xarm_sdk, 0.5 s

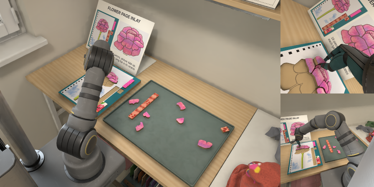R 515 339 46, -3 -1 -100, 92 40 -3, 2, tips 13 29 104, 13 50 106, 5 37 59. Base. Camera -141 -419 845, 55 44 -71, 64 -77 1
arm.set_servo_cartesian([514.5, 339.3, 45.5, -178.3, 0.0, 113.5])
arm.set_gripper_position(20)
arm.move_thumb(12.7, 28.9, 104.4)
arm.move_index(13.1, 49.6, 105.6)
arm.move_middle(5.4, 37.0, 59.1)
base.move(0.0, 0.0, 0.0)

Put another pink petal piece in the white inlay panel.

arm.set_servo_cartesian([516.6, 339.1, 40.9, -182.0, -0.2, 113.7])
arm.set_gripper_position(0)
arm.move_thumb(13.2, 32.7, 103.3)
arm.move_index(13.4, 46.3, 104.7)
arm.move_middle(5.3, 36.9, 59.5)
base.move(0.2, -0.1, 0.0)
